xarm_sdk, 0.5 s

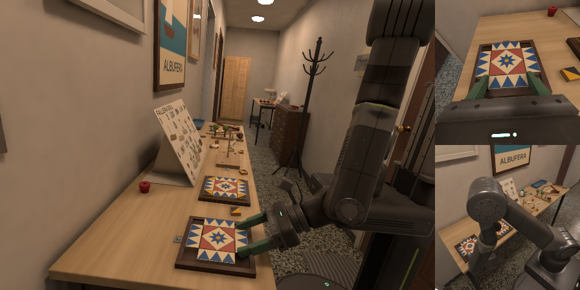R 478 278 28, 85 -3 -53, -4 -100 0, 79. Camera 560 724 389, 0 -96 -29, -100 -3 9
arm.set_servo_cartesian([478.2, 278.1, 28.1, -179.8, -58.0, -2.3])
arm.set_gripper_position(609)

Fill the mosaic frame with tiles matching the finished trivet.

arm.set_servo_cartesian([477.8, 278.1, 32.0, -179.7, -57.9, -2.4])
arm.set_gripper_position(725)
